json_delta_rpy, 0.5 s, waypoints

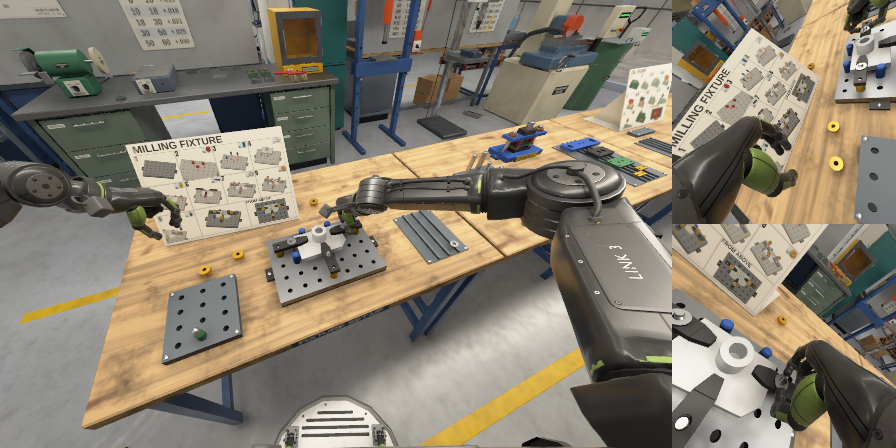R 578 -36 65, 1 -1 -100, 94 35 1, 10, tips 18 29 107, 18 63 108, 6 45 64, -10 43 57, -22 41 52. L 488 403 161, -1 0 -100, -91 42 0, 29, tips 15 -25 124, 23 -69 125, 6 -69 126, -10 -40 66, -21 -39 60. Base. Head -1 46. Camera 104 1 570, 69 -1 -72, -2 -100 0

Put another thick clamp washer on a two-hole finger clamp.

{"right": {"position": {"x": 0.0, "y": -0.1, "z": -0.2}, "grip": 0.22, "thumb": {"thumb_x": -1.2, "thumb_y": -7.2, "thumb_z": 0.1}, "index": {"index_x": -1.1, "index_y": 9.6, "index_z": -1.0}, "middle": {"middle_x": 0.0, "middle_y": -1.0, "middle_z": 5.0}, "ring": {"ring_x": 0.0, "ring_y": -2.0, "ring_z": 4.0}, "little": {"little_x": 0.5, "little_y": -0.5, "little_z": 0.3}}, "left": {"position": {"x": 0.0, "y": -0.2, "z": 0.2}, "rotation": {"roll": 0.1, "pitch": 0.0, "yaw": 0.0}, "thumb": {"thumb_x": 0.2, "thumb_y": -0.1, "thumb_z": 0.0}, "index": {"index_x": 0.0, "index_y": -0.5, "index_z": 0.1}, "middle": {"middle_x": 0.0, "middle_y": 0.1, "middle_z": 0.0}, "ring": {"ring_x": 0.0, "ring_y": 0.0, "ring_z": 0.1}, "little": {"little_x": 0.2, "little_y": 0.0, "little_z": 0.1}}}
